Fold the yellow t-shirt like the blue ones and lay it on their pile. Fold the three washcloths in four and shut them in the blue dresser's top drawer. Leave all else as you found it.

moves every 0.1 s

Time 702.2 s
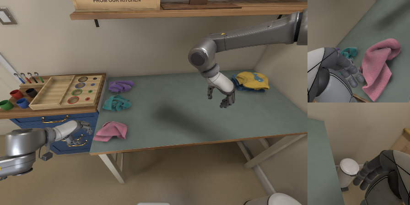C546 R570601351510599512580499440041t514522634i525579636m507579635r489580632e604516316 L413645329511598517445520419041t514478634i525421636m506421636r489420632e345561240 E500546

R473508497499519502500 L498499498499502500500
R473508497499519503500 L498498498499502501500
R474508497499519503500 L498498499499502501500
R474508498499519503500 L499499498499502501500
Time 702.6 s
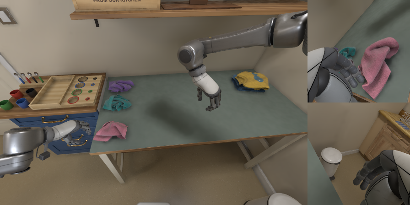C546 R558605350510599508560500420041t514522634i525580636m507579635r489580632e597521322 L412645329510598515443518420041t514478634i525421636m506421636r489420632e345558241 E500546

R473509498499519503500 L498499499499502501500
R472509498499519503500 L498499498499502501500
R472509497499519503500 L498498498499503501500
R473508498499518503500 L499499498
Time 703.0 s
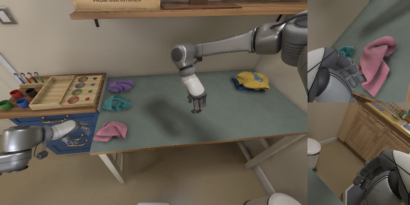C546 R546609350509600503535500406041t514522634i525580636m507579635r489580632e591528325 L411645328510599513440516422041t514478634i525421636m506421636r489420632e345554243 E500546

R472509498499518503500 L499499499499502500500
R472510498499519503500 L498499498499502501500
R471510499499519503500 L498498498499502501500
R471510500500519504500e490513505 L499498498499502501500
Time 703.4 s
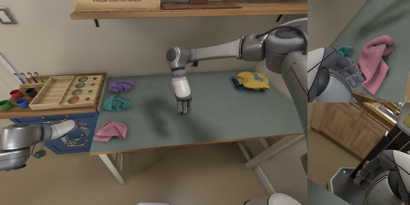C546 R533613349506600499508499400041t514522634i525580636m507579635r489580632e587534328 L410645328509599511437515423041t514478634i525421636m506421636r489420632e345552245 E500546

R471510500500519504500 L498499498499503501500
R470510500499519503500 L498499498
R469511501499519503500 L498499498500502501500
R468512502500519503500 L498499498499502501500
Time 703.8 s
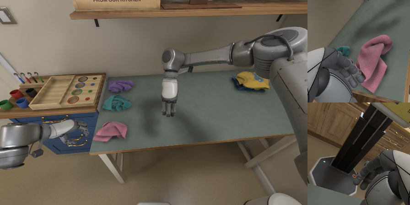C546 R519618350502600496479497402041t514522634i525580636m507579635r489580632e583540330 L409644328508599510435513426041t514478634i525421636m506421636r489420632e345549246 E500546

R468512502500519503500 L498499498499502501500
R467512503500518504500 L499499498499502501500
R466513503500518504500 L499499498499502500500
R464514504501517504500 L499498498500502500500
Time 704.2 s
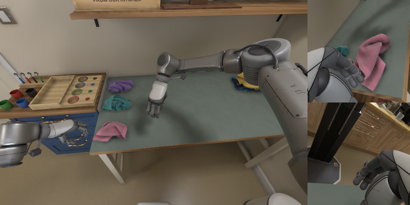C546 R504623352498600495454495412041t514522634i525580636m507579635r489580632e578547331 L408644328508599508432511427041t514478634i525421636m506421636r489420632e346546248 E500546

R463516504501516504500 L498499497500502501500
R461516504502516504500 L498499497
R460517504502516504500 L498499498500501500500
R459517505502516504500 L499499497499501500500
